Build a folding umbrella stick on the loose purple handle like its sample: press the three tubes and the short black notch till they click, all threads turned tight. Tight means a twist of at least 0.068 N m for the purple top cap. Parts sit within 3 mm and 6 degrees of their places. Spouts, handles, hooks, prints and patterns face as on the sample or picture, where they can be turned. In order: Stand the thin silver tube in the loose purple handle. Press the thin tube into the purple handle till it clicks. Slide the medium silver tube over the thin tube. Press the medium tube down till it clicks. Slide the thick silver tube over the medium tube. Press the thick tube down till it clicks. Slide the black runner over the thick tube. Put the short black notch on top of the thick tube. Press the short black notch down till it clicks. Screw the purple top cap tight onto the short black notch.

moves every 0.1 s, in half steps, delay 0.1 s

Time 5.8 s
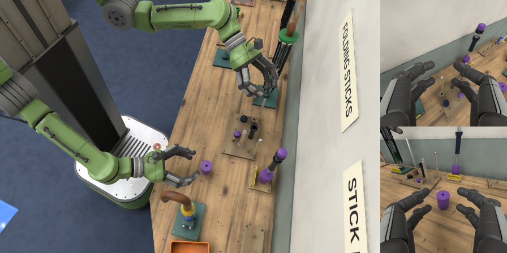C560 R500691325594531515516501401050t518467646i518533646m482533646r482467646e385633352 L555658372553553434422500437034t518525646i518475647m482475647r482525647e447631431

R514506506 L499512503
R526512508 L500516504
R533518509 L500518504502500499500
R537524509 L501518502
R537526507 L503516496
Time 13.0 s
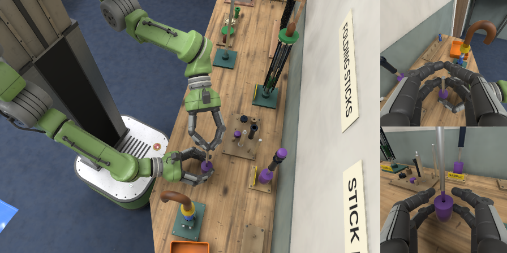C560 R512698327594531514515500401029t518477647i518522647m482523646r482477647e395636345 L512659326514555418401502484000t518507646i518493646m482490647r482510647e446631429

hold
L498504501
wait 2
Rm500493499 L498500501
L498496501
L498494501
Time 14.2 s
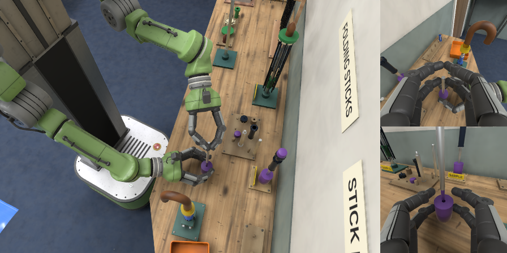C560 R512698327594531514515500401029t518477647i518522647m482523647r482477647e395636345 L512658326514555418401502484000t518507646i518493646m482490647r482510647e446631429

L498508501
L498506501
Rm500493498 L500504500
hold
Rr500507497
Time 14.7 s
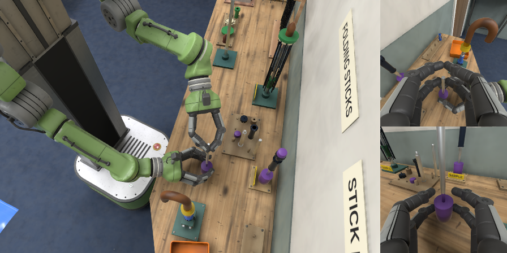C560 R512698327594531514515500401029t518477647i518522647m482523647r482477647e395636345 L512659326514555418401502484000t518507646i518493646m482490647r482510647e446631429

hold
hold
Rr500508498 L496502502
L496508502
L498516501
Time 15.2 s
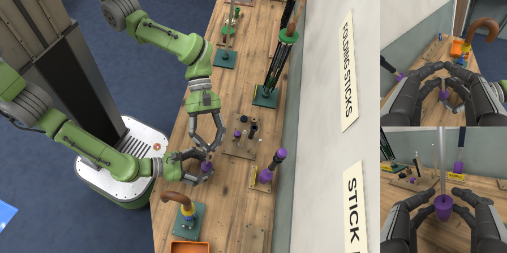C560 R512698327594531514515500401029t518477647i518522647m482523647r482477646e395636345 L512660326514555418401502484000t518507646i518493646m482490647r482510647e446631429

L498520501
L498516501
L498510501
Rr500508499
hold
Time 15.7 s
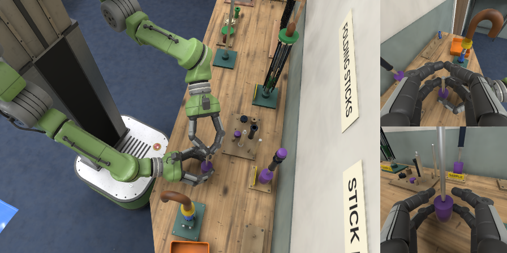C560 R512698327594531514515500401029t518477647i518522647m482523647r482477646e395636345 L512664326514555418401502484000t518507646i518493646m482490647r482510647e446632429

hold
Rr500509498 Lt500499499i500502499m500505498r500495498
L498500501499502498500t500505500i500496500m500500499r500501499
Lt500510501i500490501m500493500r500507500
Lt500511501i500488501m500492500r500509500
Lm500492500
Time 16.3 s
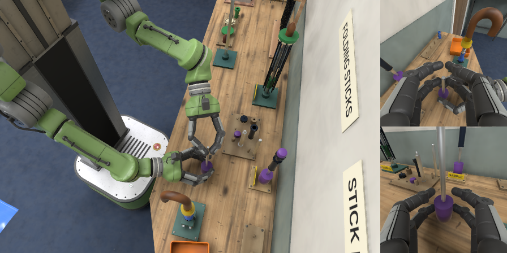C560 R512698327594531514515500401029t518477647i518522647m482523647r482477647e395636345 L512664326514555418401503485011t518514647i518488646m482486647r482514646e446632429

L501498502m500496500
L501492502
L499482503498498501500
Rm500492498 L499470503494498501500
L501460502491500500500
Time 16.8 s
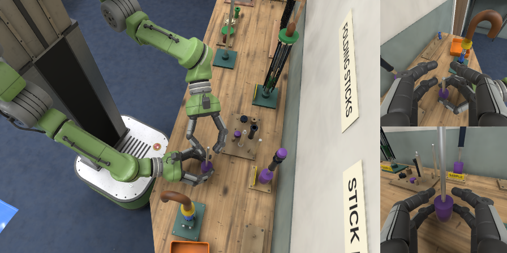C560 R512698327594531514515500401029t518477647i518522647m482523647r482477647e395636345 L512661326514553417401502484022t518519647i518481647m482481647r482519647e446632429

L501466502492500502500
L499478503
L498488501
L498494501497500499500
hold
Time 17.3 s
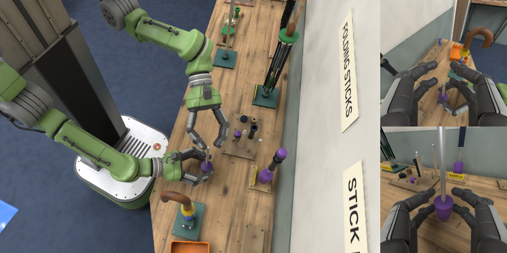C560 R512698327594531514515500401029t518477647i518522647m482523647r482477647e395636345 L512655326514550415401500484022t518519647i518481647m482481647r482519647e446631430

Rr500509497
L500498500
hold
hold
hold
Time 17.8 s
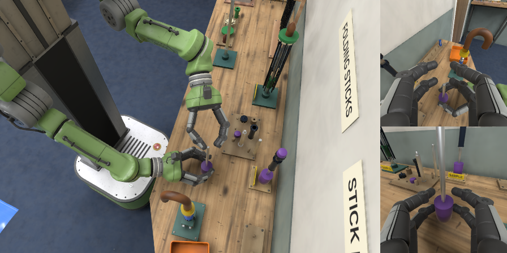C560 R512698327594531514515500401029t518477647i518522647m482523647r482477646e395636345 L512655326514550414401501484022t518519647i518481647m482481647r482519647e445631430

L508498503
L518498505
L520500504
L515500504
L510500502
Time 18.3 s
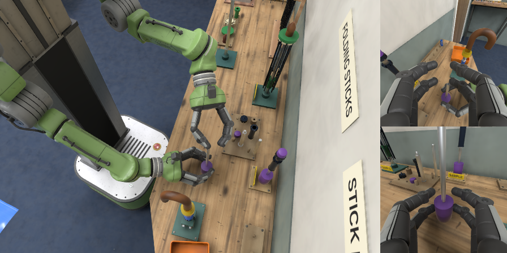C560 R512698327594531514515500401029t518477647i518522647m482523647r482477646e395636345 L516655327514550414401500484022t518519647i518481647m482481647r482519647e448631428

L505504502
L501508502
L499512503
L497518504
Rm500491498 L497524504
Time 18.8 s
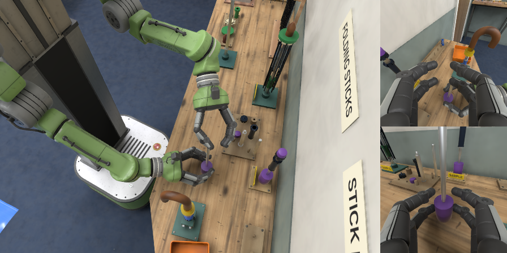C560 R512698327594531514515500401029t518477647i518522647m482523647r482477646e395636345 L517657327514550414401501484022t518519647i518481647m482481647r482519647e448631428

L497530504
Rr500508498 L495538504
L495544504
Rr500508498 L495550504r500503503
Rm500490497 L494552505
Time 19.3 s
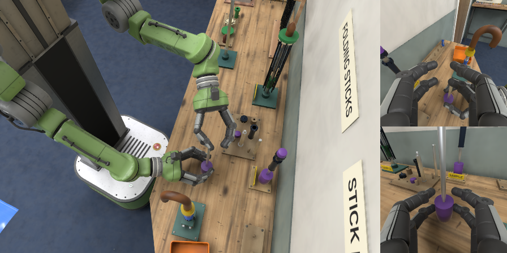C560 R512698327594531514515499401029t518477647i518522647m482524647r482477647e396636345 L517658327514547413401500484022t518519647i518481647m482481647r482517644e448632428

Lr500505504
hold
L495550504r500507505
Rm500489496 Lt500501500i500499500m500499500r500508505
L495542504508502498500r500508505
Rr500507498 L495530503r500509505
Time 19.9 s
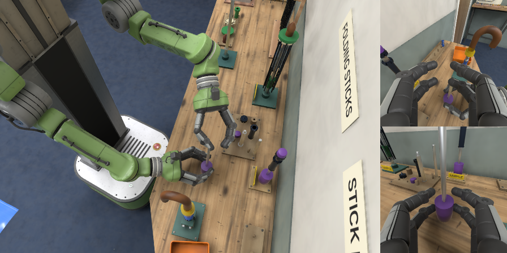C560 R512698327594530514515499401029t518477647i518522647m482524647r482478647e396636345 L517658327514547413401500484023t518520647i518480647m482480647r482518645e448632428

L496512500r500509505
L499492498
L499482498r500508503
L499476498r500505501
Rm500490497 L498480501r500497498
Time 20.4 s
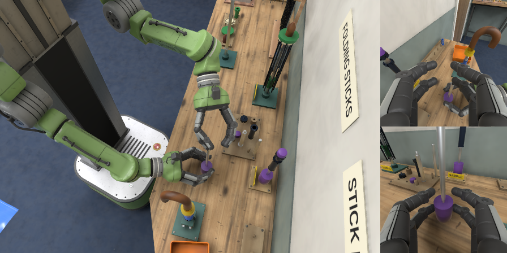C560 R512698327594531514515500401029t518477647i518522647m482523646r482477647e395636345 L517655326514550415401500484024t518520647i518480647m482480647r482526650e448631428

L501486502r500494497
L502492504500498500500
L504496505500496500500
Rr500508497 L509502509500494500500
Rm500490498 L517508512500492500500
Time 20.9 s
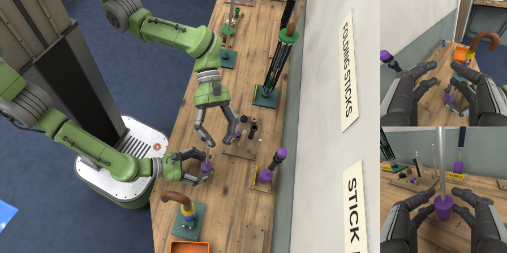C560 R512698327594531514515500401029t518477647i518522647m482523646r482476646e395636345 L519654328517550415402501481024t518520647i518480647m482480647r482521647e448631428

L530516521500486500500
Rr500509498 L545522529501478502500
Rm500491498 L559532538503472501500
L569538542503466501500
L574546542503464501500
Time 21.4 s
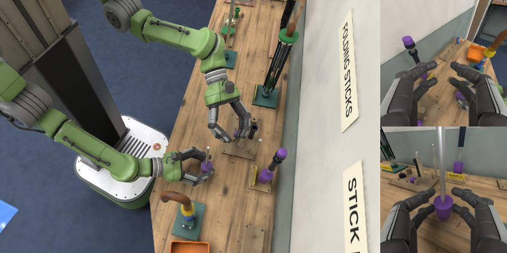C560 R512698327594531514515500401029t518477647i518522647m482523646r482476646e395636345 L532661335532552421407500462024t518520647i518480647m482480647r482521647e448631428

L574550538503464501500
L564546531502468499500
L552540524502472499500
L536528516502480499500
Rr500510498 L520518508502488499500
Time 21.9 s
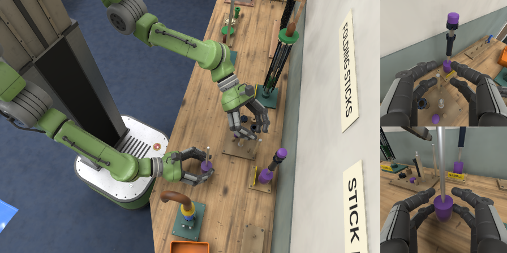C560 R512698327594531514515500401029t518477647i518522647m482523647r482476646e395636345 L549672343551553432420500440024t518520647i518480647m482480647r482521647e452632426

L509508505502494499500
L503502501500496500500
Rm500491498
L498500501
hold
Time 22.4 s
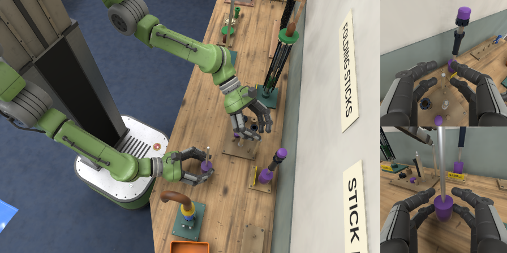C560 R512698327594531514515500401029t518477647i518522647m482523647r482477647e395636345 L550673343553553434422500437024t518520647i518480647m482480647r482521647e452632426

Rr500510497
hold
L501504497
L504510494
Rm500491497 L510518489
L513522485
L509520487
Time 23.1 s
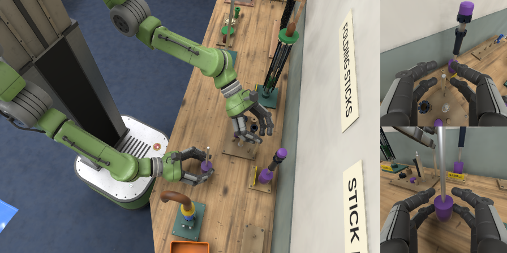C560 R512698327594531514515500401029t518477647i518522647m482523646r482477647e395636345 L553677340553553434422500437024t518520647i518480647m482480647r482521647e455632424

L505514491
hold
L500502500
hold
hold
Rm500491498
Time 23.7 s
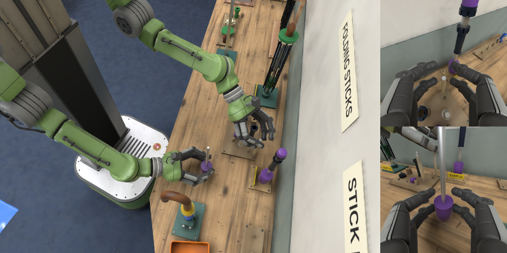C560 R512698327594531514515500401029t518477647i518522647m482523646r482477647e395636345 L553679340553553434422500437024t518520647i518480647m482480647r482521647e456632423

hold
Lt500497500i500504500m500503500r500496500
L497498499t500495500i500506500m500505500r500494500
L499498498500502500500t500495500i500506500m500505500r500494500
L499498498t500495500i500506500m500505500r500494500
Rm500491498 Lt500495500i500505500m500505500r500494500
Lt500497499i500505498m500504499r500495498
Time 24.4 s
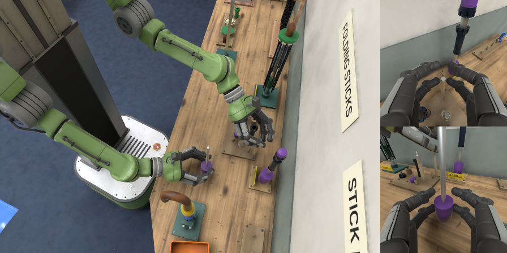C560 R512698327594531514515500401029t518477647i518522647m482523646r482477647e395636345 L553679339552553433421500438009t518512647i518488647m482487647r482513647e457632423

Lt500493497i500511495m500510496r500489495
Lt500499500i500501500m500503500r500498500
Lr500499500
Li500496502m500503500r500499500
L498498501
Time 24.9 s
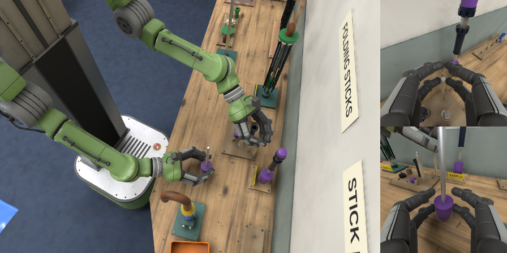C560 R512698327594531514515500401029t518477647i518522647m482523647r482477647e395636345 L553679339552553433421500438004t518510646i518491646m482488647r482512647e457632423

L498488501m500504499r500497499
L498476501500498500500
L492462497500500500500
L482452495500506500500m500504498r500496499
L471434490500514500500
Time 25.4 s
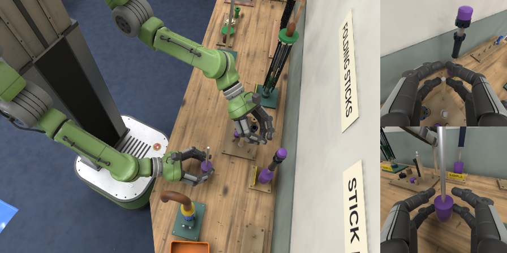C560 R512698327594531514515500401029t518477647i518522647m482523647r482477647e395636345 L551670339551553432420500440004t518510647i518490646m482489647r482512647e455631424

L459424484500520500500m500505498
L448416481500526500500r500495498
L439414479500528500500
Re502498499 L431416478500528500500r500494497e491496504
L426420476498528501500
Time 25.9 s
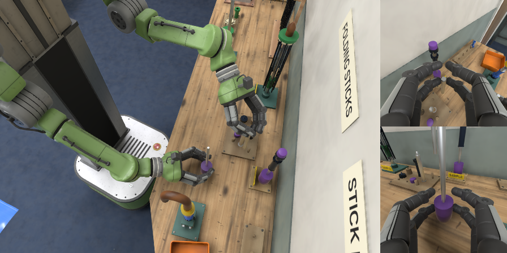C560 R512698327594531514515500401029t518477647i518522647m482523647r482477647e395636345 L535648333535553423409501459004t518510647i518490647m482489647r482512647e452629425

L421424474498528501500r500494498
L421428474500528500500m500505498r500494498
L424438477500526500500
L434446479498524501500r500493498
L450460484499518503500m500506498
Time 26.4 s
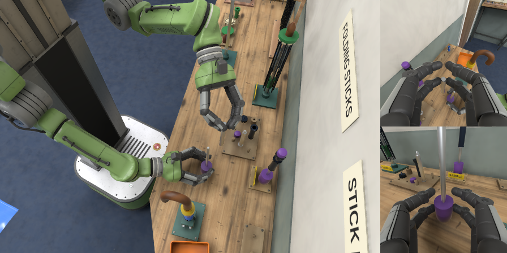C560 R512698327594531514515500401029t518477647i518522647m482523647r482477647e395636345 L517633327519553417402501478004t518510647i518490647m482489647r482512647e450627426

L468474489501512502500
L481490493r500493497
L489496496500504500500
L493504499r500492497
L494508501m500507497
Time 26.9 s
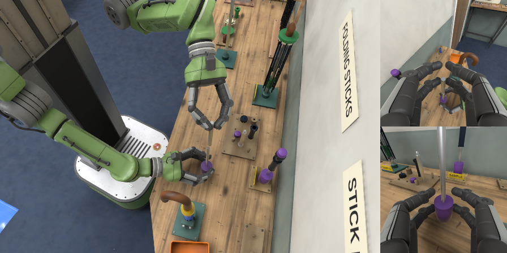C560 R512698327594531514515500401029t518477647i518522647m482523647r482477647e395636345 L512630326513553417401500484004t518510647i518490647m482488647r482511647e451626425

Rr500509497 L496512502
L498512501
L500508500m500508497r500492497
L498504501
hold
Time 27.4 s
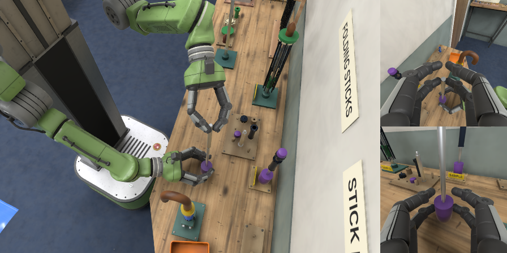C560 R512698327594531514515500401029t518477647i518522647m482523647r482477646e395636345 L512633326513553416401500484004t518510647i518490647m482489647r482511647e450627426

hold
hold
Rm500490498 L498502501r500491496
L499506503m500509497
L499510503
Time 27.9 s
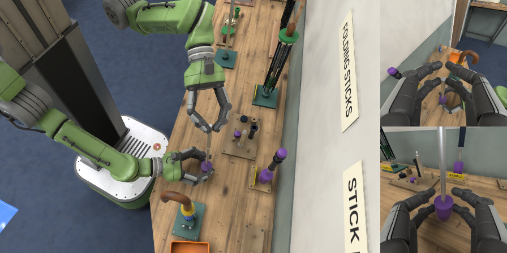C560 R512698327594531514515500401029t518477647i518522647m482523647r482477646e395636345 L512634326513553417401500484004t518510647i518490647m482489647r482511647e450627426

L498510501
L498508501
L498506501
Rm500491497 Lm500510496
hold
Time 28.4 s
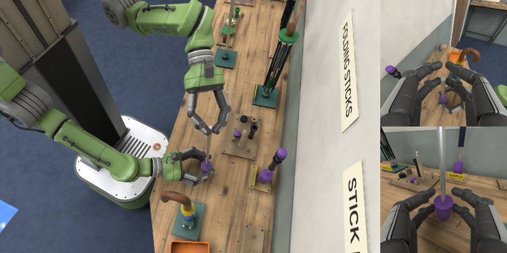C560 R512698327594531514515500401029t518477647i518522647m482523647r482477646e395636345 L512636326513553416401500484004t518510647i518490647m482489647r482511647e449627426

hold
L498506501
Rr500510498 L498516501m500510496r500491496
L498530501
L498542501m500511496r500490496
